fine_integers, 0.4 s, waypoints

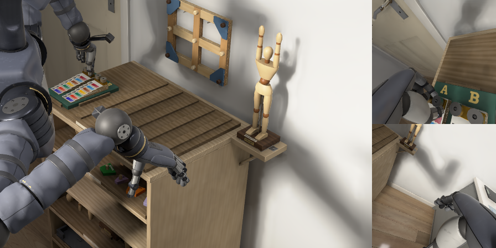R 341 -360 257, 0 0 -100, 94 34 0, 96, tips 15 -12 123, 21 106 124, 4 106 125, -13 107 122, -28 104 102. L 286 582 77, 0 0 -100, -26 -97 0, 8, tips 15 -29 125, 15 -62 126, 7 -43 74, -9 -40 66, -22 -39 60. Base. Camera 126 -1454 1109, 21 82 -53, 97 -23 4
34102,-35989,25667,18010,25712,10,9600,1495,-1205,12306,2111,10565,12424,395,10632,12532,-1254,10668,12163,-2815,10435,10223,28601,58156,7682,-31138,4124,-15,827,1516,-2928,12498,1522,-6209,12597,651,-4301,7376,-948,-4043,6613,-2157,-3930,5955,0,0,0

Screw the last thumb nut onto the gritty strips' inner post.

34097,-35974,25675,18010,25710,7,9600,1492,-1200,12307,2113,10562,12425,393,10631,12533,-1256,10665,12164,-2816,10434,10224,28874,58171,7778,-27177,15822,-109,0,1732,-5321,11660,1941,-4186,11839,658,-4318,6855,-1043,-4040,6082,-2041,-4030,5550,-3,-9,1
